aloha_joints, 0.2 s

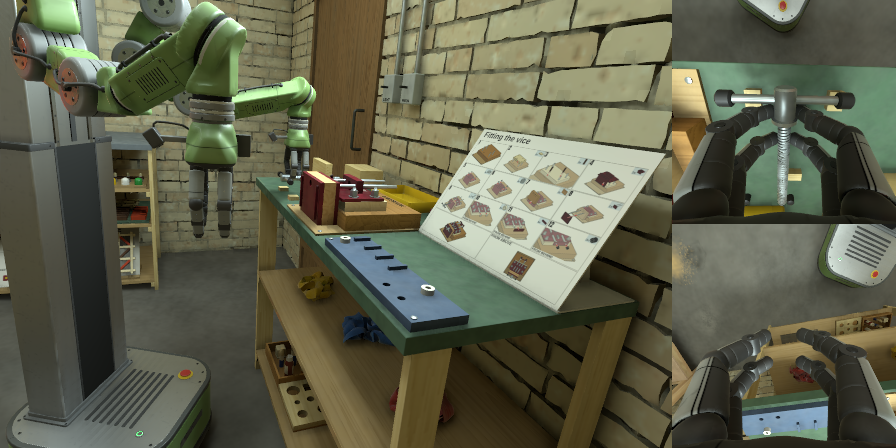R joints 26 -11 71 50 123 144 -13, 468 -385 961, -1 0 -100, -35 94 1, 27, tips 18 -22 147, 18 22 147, -18 22 147, -18 -22 147. L joints 16 -30 78 56 48 -131 -30, 437 303 912, 0 0 -100, -48 88 0, 18, tips 18 18 146, 18 -17 146, -18 -12 146, -18 13 146. Torso joints 770. Base. Camera 717 -942 1153, -11 95 -29, 99 13 8
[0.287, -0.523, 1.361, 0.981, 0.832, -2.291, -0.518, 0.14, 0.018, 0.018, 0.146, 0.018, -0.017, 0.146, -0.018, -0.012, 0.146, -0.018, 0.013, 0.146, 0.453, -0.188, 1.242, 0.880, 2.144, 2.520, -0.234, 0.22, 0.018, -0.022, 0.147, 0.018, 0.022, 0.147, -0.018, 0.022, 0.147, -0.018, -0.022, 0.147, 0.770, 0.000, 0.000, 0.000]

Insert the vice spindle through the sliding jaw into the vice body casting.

[0.181, -0.655, 1.454, 1.027, 0.853, -2.324, -0.390, 0.03, 0.018, 0.003, 0.140, 0.018, 0.004, 0.137, -0.018, 0.010, 0.135, -0.018, -0.009, 0.136, 0.454, -0.189, 1.241, 0.881, 2.145, 2.519, -0.234, 0.22, 0.018, -0.022, 0.147, 0.018, 0.022, 0.147, -0.018, 0.022, 0.147, -0.018, -0.022, 0.147, 0.770, 0.000, 0.000, 0.000]
